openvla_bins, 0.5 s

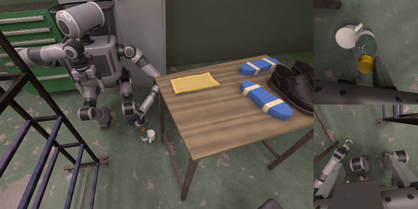R -324 -76 744, 5 70 71, -99 13 -6, 94. L -116 207 1227, 2 64 77, -81 47 -36, 31. Camera 1238, -5 -70 -71

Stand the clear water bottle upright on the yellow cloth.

128 128 128 128 128 128 255 116 148 122 117 116 112 67
